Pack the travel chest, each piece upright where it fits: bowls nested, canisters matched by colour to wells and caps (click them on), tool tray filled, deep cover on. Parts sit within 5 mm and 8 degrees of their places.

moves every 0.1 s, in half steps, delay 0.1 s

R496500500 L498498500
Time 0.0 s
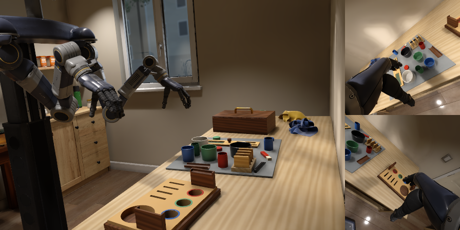C510 R442540482500600500592500461096t515488623i521606624m504606625r487607622l472604602e386539537 L499553580500600500408500539096t515512623i521394624m504394625r487393622l472396602e423556592

hold
Ri501500500r500489501l500498501
R498498498i502500500m501500500r500458494l502476507
Rm502500500r502436467l506446496 L496498498
Rm502500500r503447447l507438468
Ri501500500r502475452l504460454
hold
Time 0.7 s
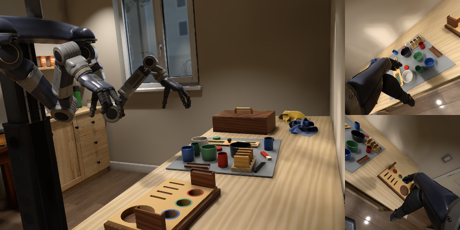C510 R443540482500600500592500461096t515488623i523606624m506606625r489544593l477552599e386539537 L499553580500600500408500539096t515512623i521394624m504394625r487393622l472396602e423556592

Rl501500485
Rr500500498l501500497
Rl501500498 B501501503
B505504512
R498500500l500500498 B511509524
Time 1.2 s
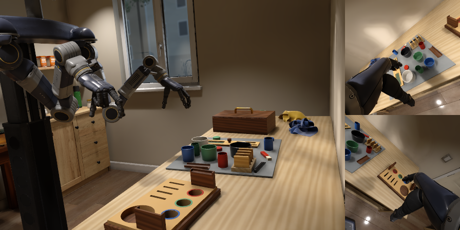C510 R443540482500600500592500461096t515488623i524605624m506606625r490540567l479539563e387539537 L499553581500600500408500539096t515512623i521394624m504394625r487393622l472396602e423556593

Rl500500498 B516514536
B520518546
B524522555
B527525562
B529527568
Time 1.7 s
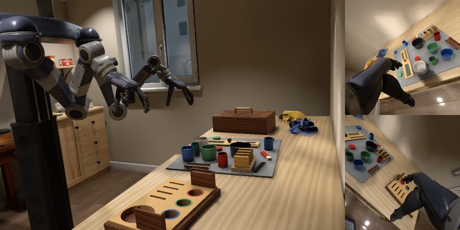C510 R464540499500600500597500475096t515488623i524605624m506606625r490540567l478539560e400539546 L505553605500600500403500525096t515512623i521394624m504394625r487393622l472396602e427556606

B531528573
B532530575
B532530575
B531529573
B529527570
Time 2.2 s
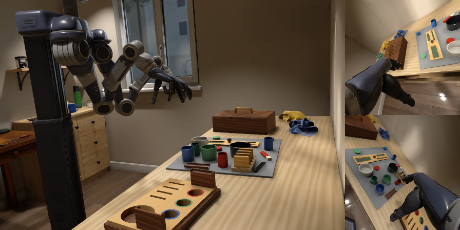C510 R496540540500600500600500503096t515488623i524605624m506606625r490540567l478539560e421539566 L505553653500600500400500497096t515512623i521394624m504394625r487393622l472396602e431556632

B527525564
B525522557
B521519548
B517515538
B512510527
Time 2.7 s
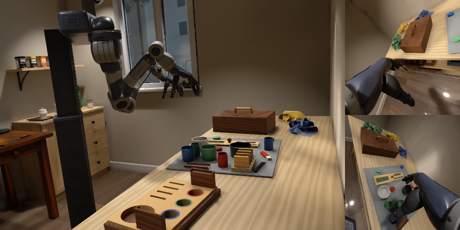C510 R512540580500600499596500527096t515488623i524605624m506606625r490540567l478539560e434539588 L495553692500600500404500473096t515512623i521394624m504394625r487393622l472396602e427556654

B507506515
hold
hold
hold
hold
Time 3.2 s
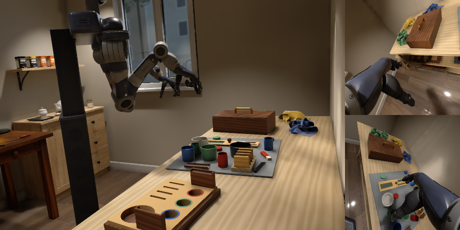C510 R514540589500600500595500532096t515488623i524605624m506606625r490540567l478539560e436539593 L491553700500600500405500468096t515512623i521394624m504394625r487393622l472396602e426556659

hold
hold
hold
hold
R509508486500502500500 L486490497
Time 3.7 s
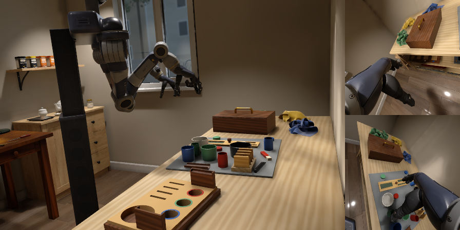C510 R515540589500600500595500532096t515488623i524605624m506606625r490540567l478539560e436539593 L492553701500600500405500468096t515512623i521394624m504394625r487393622l472396602e426556659

R523518477500504500500 L470484499500498500500
R540532466500510500500 L452474500500492500500
R554542455500514500500 L436468499500488500500
R563550447502520498500 L422466492500486500500
R567554443502524498500e532508492 L413468484500482500500
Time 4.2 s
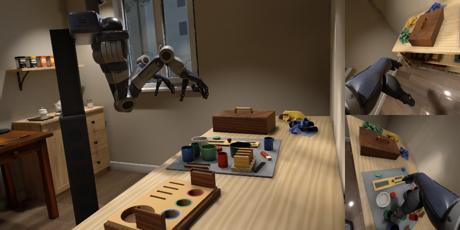C510 R523547582499600499597501525096t515488623i524605624m506606625r490540567l478539560e441541591 L482548701500600500407500463096t515512623i521394624m504394625r487393622l472396602e425556658

R567556441500526500500e534504496 L411480472500480502500
R567556443500528498500e536502494 L418492462500482502500
R567556443500530498500e536502494 L432500459500486502500
R567558443500530498500e540500494 L446506461500490502500
R567560445500530498500e542496494 L463506472500494500500
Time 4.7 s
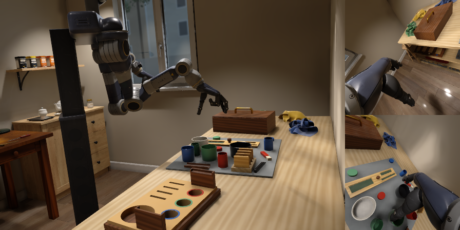C510 R542563567499600500600501500096t515488623i524605624m506606625r490540567l478539560e451542589 L460544693500600500414500449096t515512623i521394624m504394625r487393622l472396602e417559650

R565562447498528498500 L479504483
R563564449498526498500 L488502491
R560564451500524498500 L494500496498498502500
R550558460500518498500
R538550470498512498500 L500500500500500500500
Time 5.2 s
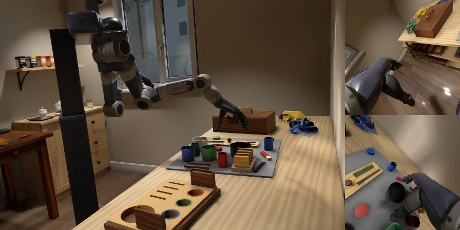C510 R560581552499600501597501474096t515488623i524605624m506606625r490540567l478539560e465541587 L454545689500600500416500446096t515512623i521394624m504394625r487393622l472396602e413559644

R523538481498508498500
R508526492 L496498498
R502512498500502498500
hold
hold
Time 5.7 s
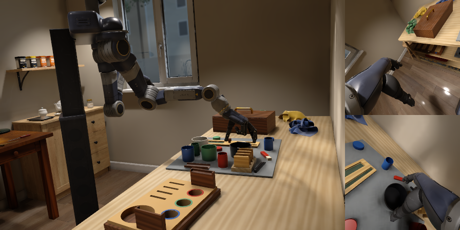C510 R566590548499600500595501467096t515488623i524605624m506606625r490540567l478539560e469541584 L454545689500600500416500446096t515512623i521394624m504394625r487393622l472396602e413559644

hold
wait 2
R496498498
L496500498
hold
hold
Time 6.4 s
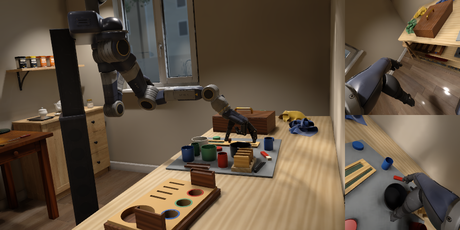C510 R566590548500600500594500467096t515488623i524605624m506606625r490540567l478539560e469541584 L454545689500600500416500446096t515512623i521394624m504394625r487393622l472396602e413559644

hold
R500512498e502498502
R500524500500500498500t500503501i500497501m500497500
R500526500t500505502i500495502r500500499l501500499
R500522500t500503501i500494501
R498514500500500500500t500505501i500495500m500495500
